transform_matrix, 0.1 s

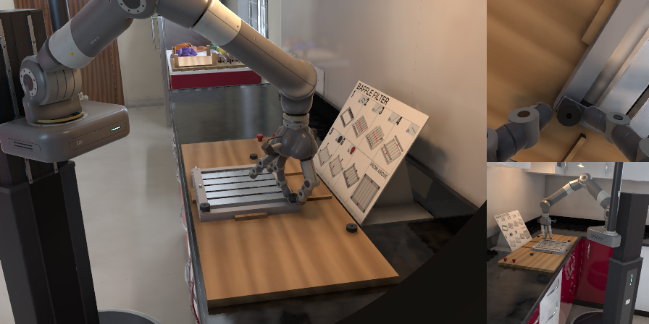R 635 204 71, -3 1 -100, -92 39 3, 31, tips 0 -28 176, 30 125 157, 0 26 178, -30 125 156. Base. Camera 1110 -828 586, -48 80 -36, 86 50 -3
matrix: -0.387 -0.922 -0.029 0.635 -0.922 0.386 0.013 0.204 -0.001 0.032 -0.999 0.071; gripper: 0.031; thumb: 0.000 -0.028 0.176; index: 0.030 0.125 0.157; middle: 0.000 0.026 0.178; ring: -0.030 0.125 0.156
base: 0.000 0.000 0.000

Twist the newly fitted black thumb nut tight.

matrix: -0.262 -0.965 -0.030 0.634 -0.965 0.262 0.009 0.205 -0.001 0.031 -1.000 0.071; gripper: 0.020; thumb: 0.000 -0.022 0.176; middle: 0.000 0.021 0.178
